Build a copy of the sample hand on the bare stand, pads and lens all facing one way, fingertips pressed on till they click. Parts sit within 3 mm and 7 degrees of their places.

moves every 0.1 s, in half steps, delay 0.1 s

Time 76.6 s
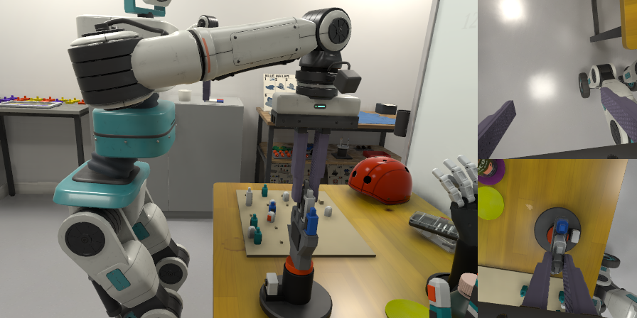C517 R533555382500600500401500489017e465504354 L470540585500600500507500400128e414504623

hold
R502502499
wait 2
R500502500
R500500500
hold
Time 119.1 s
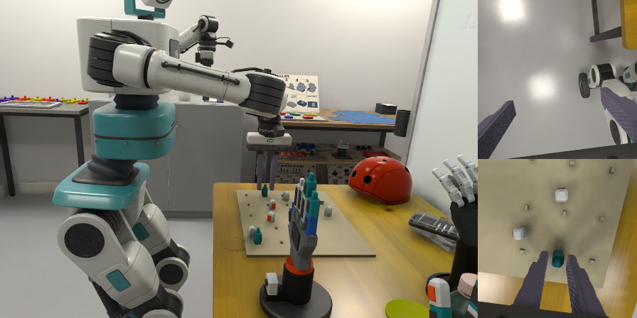C517 R526599497500600500400500491028e514517424 L470540585500600500507500400128e414505623

R500514500500500500472
hold
hold
R500500500
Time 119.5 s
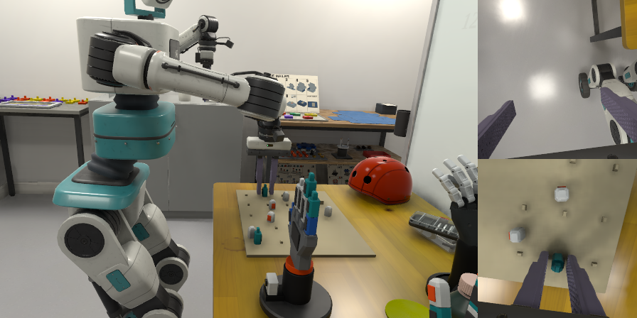C517 R526601497500600500400500491017e514518424 L470540585500600500507500400128e414505623

hold
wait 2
R500484500
R499460498
R501430482
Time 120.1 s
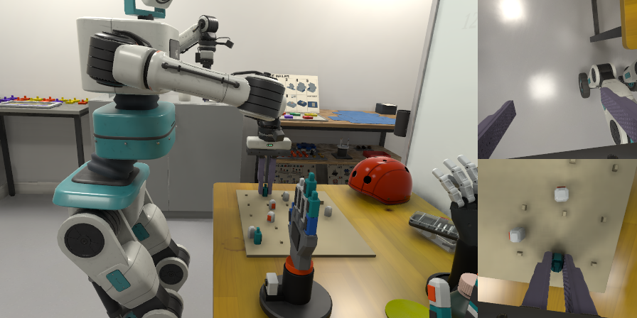C517 R526597497500600500400500491017e514516424 L470540585500600500507500400128e414505623

R503408455
R505404428
R505412408
R505420395
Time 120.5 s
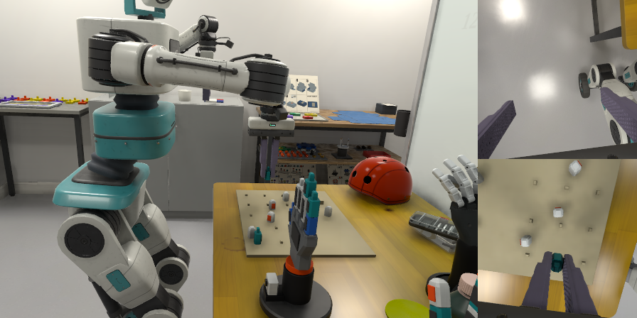C517 R527577483501600501400501491017e513506408 L470540585500600500507500400128e414505623

R504428388
R506434384
R507438381
R505442380e442472408
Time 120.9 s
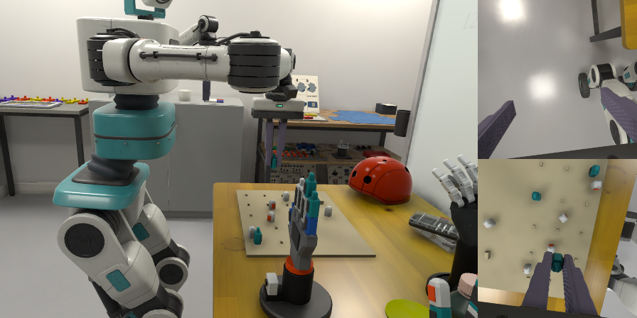C517 R528562458501600501400501491017e504499386 L470540585500600500507500400128e414505623

R507446378e435476413
R507448375e430484420
R507450375e431492430
R507452375e432492441
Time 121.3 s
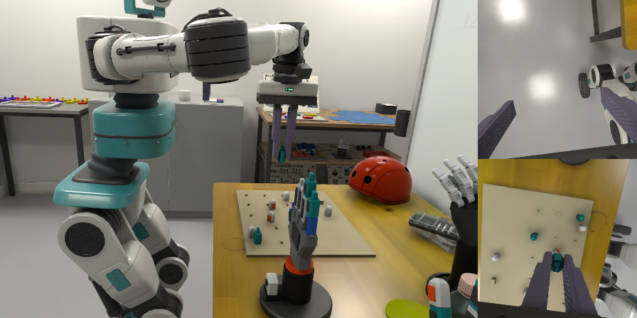C517 R530552435500600501400500491017e489495369 L470540585500600500507500400128e414504623

R508456373
R508460373
R508462373
R507468375497502500500
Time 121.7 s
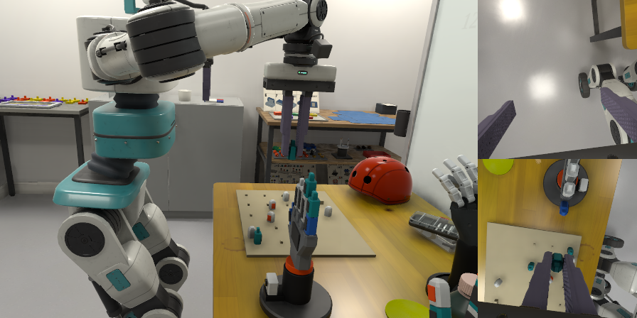C517 R531543408500600501400500491017e475495359 L470540585500600500507500400128e414504623

R506476384
R506490407
R506504432
R503518462
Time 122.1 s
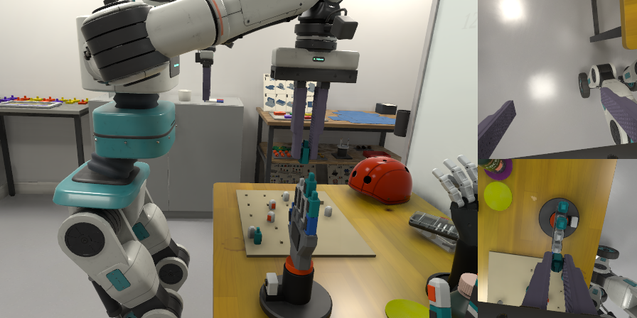C517 R532539385500600500400500492017e467497355 L470540585500600500507500400128e414504623

R502528486
R500522497
R500510500
hold
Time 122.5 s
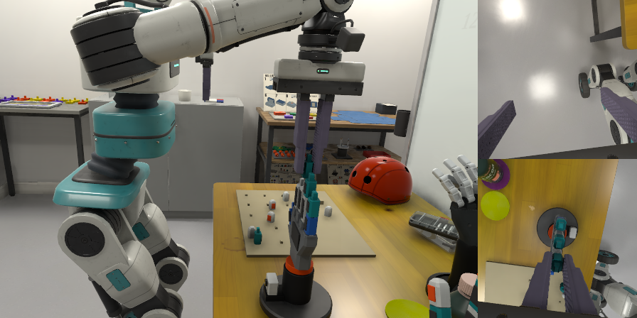C517 R533543382500600500400500492017e466498355 L470540585500600500507500400128e414504623

hold
hold
R500502500
R503504500500498500500
R502508499
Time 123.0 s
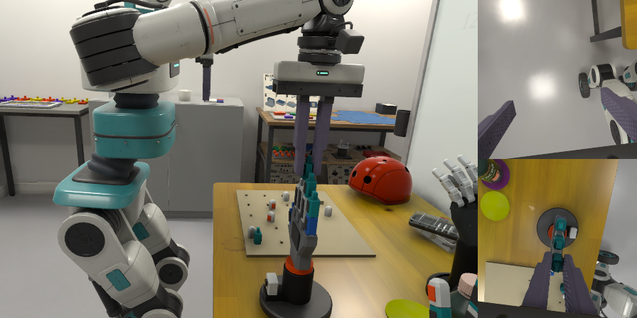C517 R533544382500600500400500492017e466498355 L470540585500600500507500400128e414504623

R500510500
R500510500
R500510500
R500510500
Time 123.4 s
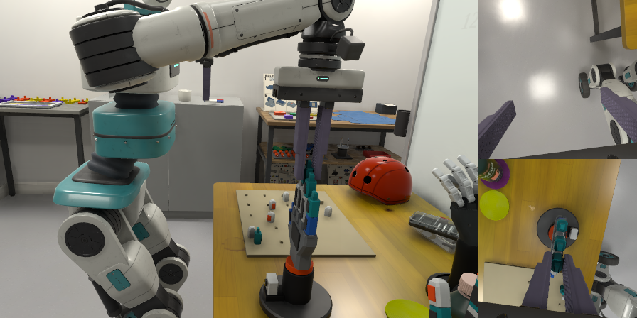C517 R533546382500600499400500491017e466498354 L470540585500600500507500400128e414504623

R500510500
R500510500
R500510500
R500508500
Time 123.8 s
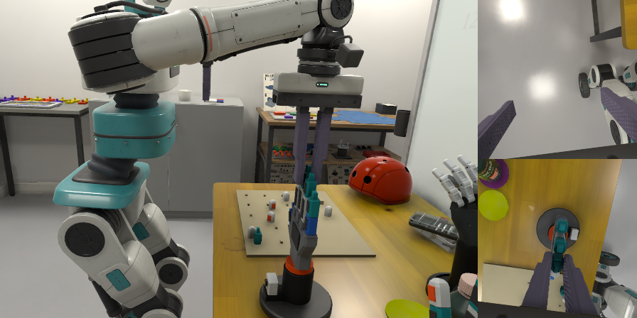C517 R533547382500600500400500491017e465499354 L470540585500600500507500400128e414504623

hold
hold
R502502499500500500500
hold
hold
R500502500
R500500500
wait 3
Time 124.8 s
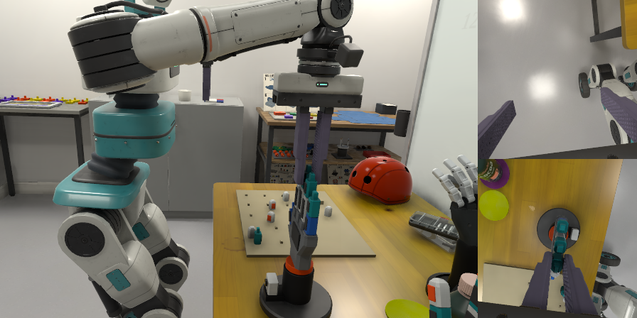C517 R533547382501600499400501491017e465499354 L470540585500600500507500400128e414504623

R500500500500500500515
R500500500500500500511
hold
hold
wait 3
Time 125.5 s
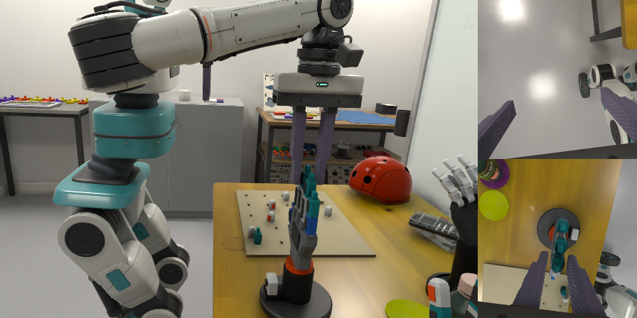C517 R533547382501600499400501491028e465499354 L470540585500600500507500400128e414504623

R500486500
R498466501501502502500
R499456506501514502500
R501458514500532500500
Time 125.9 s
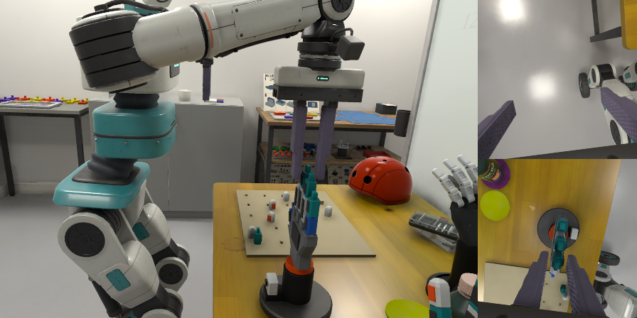C517 R533541382500600500400500496028e467497355 L470540585500600500507500400128e414504623

R506472528500552500500
R508490539500568500500
R510504548500576500500
R512512554500578500500
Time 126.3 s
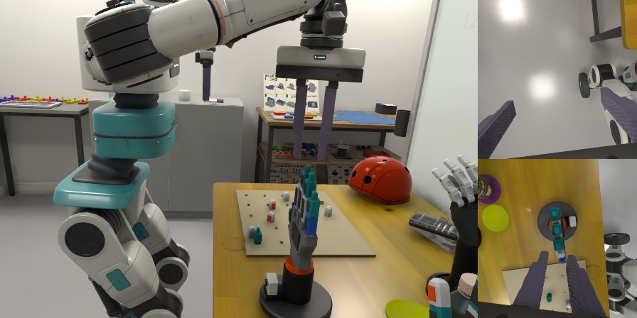C517 R534538389500600500406500535028e472496357 L470540585500600500507500400128e414504623

R511520557500580500500
R511526560500580500500e527498515
R512530561502580499500e528498516
R513532563502580499500e529500518
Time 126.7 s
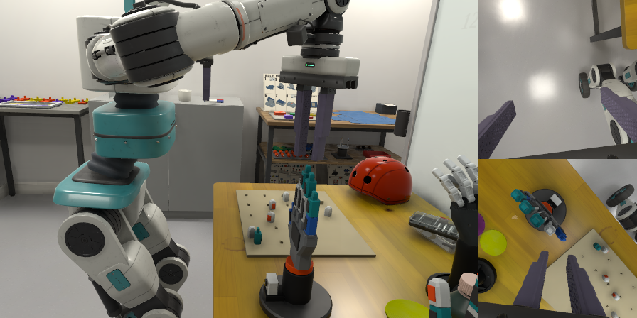C517 R537543401500600499442501582028e478496361 L470540585500600500507500400128e414504623

R512536561501578502500
R513538563500578500500
R513542563502580499500
R512546564502580499500
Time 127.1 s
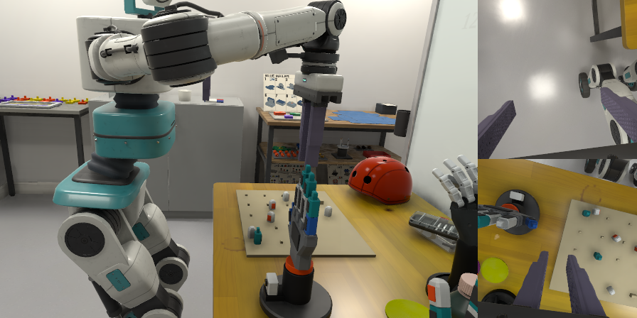C517 R540551415500600499498501600028e486497366 L470540585500600500507500400128e414504623

R513548563500580500500
R513550563500580500500
R512554561502580499500e532510531
R512556559502580499500
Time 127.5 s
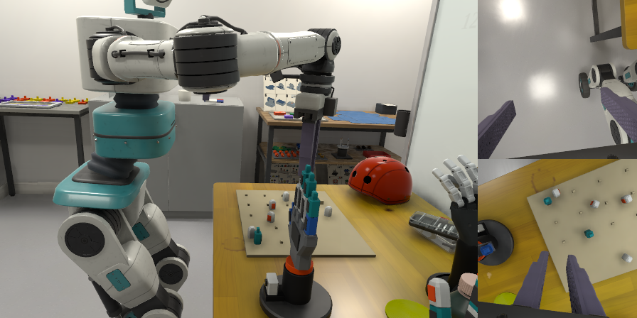C517 R543563430500600500561500579028e494500373 L470540585500600500507500400128e414504623

R511560557500580500500
R509566554500580500500
R508570547502576499500
R509572538502572499500
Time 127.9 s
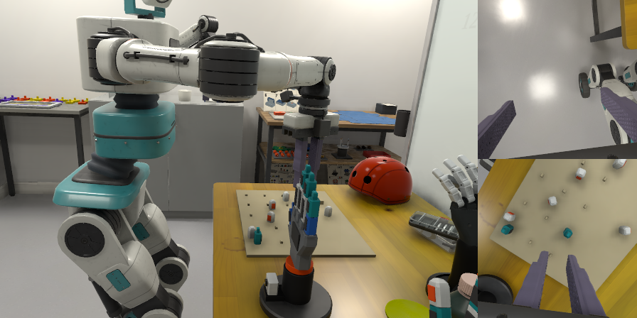C517 R545575441500600500592500538028e501506381 L470540585500600500507500400128e414504623

R505562526500552500500
R503546513500528500500
R501524504
R500508500502502499500
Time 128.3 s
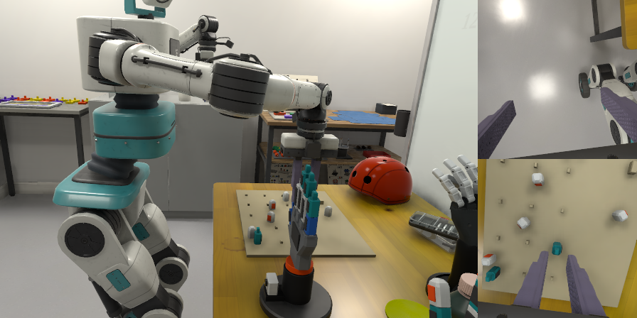C517 R546587446499600500600501506028e503511385 L470540585500600500507500400128e414504623

hold
hold
R500516500500498500500
R500532500
